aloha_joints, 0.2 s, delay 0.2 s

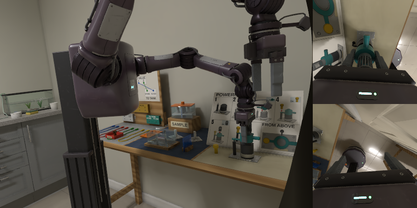R joints -40 146 44 83 -82 40 126, 536 -290 345, 0 0 -100, 0 -100 0, 110. L joints 96 9 -118 61 -69 18 110, 592 84 93, 0 0 -100, -54 -84 0, 52. Torso joints 745. Base. Camera 332 -841 412, -13 98 -15, 99 11 -10
[1.674, 0.158, -2.055, 1.056, -1.202, 0.312, 1.927, 0.48, -0.706, 2.550, 0.760, 1.457, -1.428, 0.703, 2.196, 1.00, 0.745, 0.000, 0.000, 0.000]

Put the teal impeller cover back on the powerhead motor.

[1.653, 0.152, -2.060, 1.041, -1.188, 0.303, 1.923, 0.37, -0.706, 2.551, 0.760, 1.457, -1.428, 0.704, 2.195, 1.00, 0.745, 0.000, 0.000, 0.000]
